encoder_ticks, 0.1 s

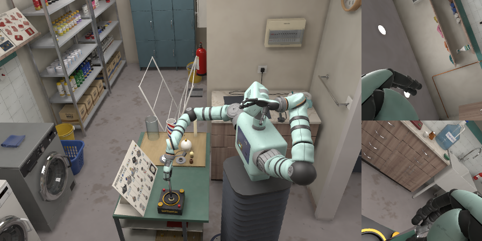R joints 65 47 -68 98 87 -57 24, 484 -65 1110, 0 0 -100, 57 82 0, 17, tips 12 25 105, 20 54 105, 5 54 106. L joints 160 93 -54 126 138 -132 52, 156 257 1711, 81 54 -21, -58 69 -44, 81, tips 13 10 103, 18 -89 104, 3 -90 105. Torso joints 446. Base. Camera 548 1127 2340, -11 -81 -57, -98 17 -6
2782,2587,1277,3165,3039,1398,2322,17,12,25,105,20,54,105,5,54,106,3864,3105,1432,3480,3619,543,2644,81,13,10,103,18,-89,104,3,-90,105,446,0,0,2048

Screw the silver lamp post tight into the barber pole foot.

2784,2585,1276,3163,3040,1395,2324,15,13,28,105,20,52,105,5,51,106,3864,3105,1433,3480,3619,543,2644,81,13,10,103,18,-89,104,3,-90,105,446,0,0,2048
